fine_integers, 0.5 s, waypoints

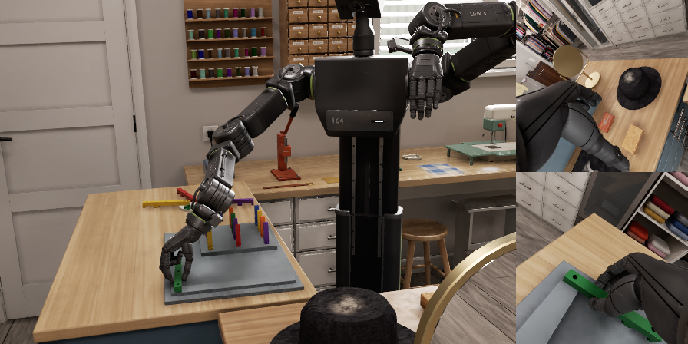R 694 -320 29, 18 9 -98, 48 -88 1, 13, tips 14 28 105, 19 54 107, 3 54 107, -8 34 56, -18 33 50. L 538 184 395, 0 0 -100, -100 0 0, 81, tips 13 10 103, 18 -89 104, 3 -90 105, -11 -90 102, -24 -88 86. Base. Camera 1707 244 557, -91 -33 -24, -33 94 -4
69394,-31967,2913,-29875,-7619,-3118,1338,1353,2823,10476,1880,5448,10669,310,5395,10669,-840,3384,5565,-1800,3283,5033,53814,18419,39506,22208,-22204,-17,8060,1264,1035,10330,1774,-8904,10425,333,-8954,10525,-1054,-9012,10210,-2366,-8787,8574,0,0,0

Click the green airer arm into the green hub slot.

69383,-31913,2894,-29881,-7625,-3121,0,1339,4313,10147,1773,4762,10565,300,4490,10405,-857,3360,5595,-1808,3263,5027,53817,18330,39510,22213,-22210,-6,8060,1263,1035,10330,1774,-8904,10425,333,-8953,10525,-1054,-9012,10210,-2366,-8787,8574,20,18,1
